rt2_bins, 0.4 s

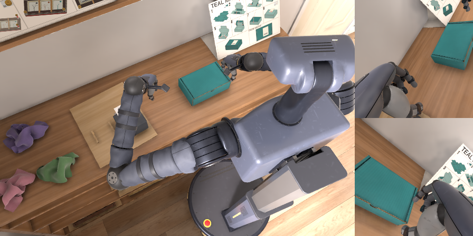R 442 -79 160, 0 0 -100, 100 8 0, 35, tips 15 12 124, 15 81 125, 7 43 74, -10 40 66, -22 39 59. L 439 279 212, -7 -6 -100, -87 49 3, 19, tips 12 -23 124, 18 -71 125, 6 -44 74, -10 -40 65, -22 -39 60. Base. Camera -151 394 1171, 41 -15 -90, -37 -93 -1

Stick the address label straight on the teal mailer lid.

0 128 128 128 128 128 128 162 128 128 128 128 128 128 128 128 128 128 128 128 128 128 128 156 183 92 148 163 192 208 130 127 128 127 128 128 128 128 128 128 128 128 128 128 128 128 128 128
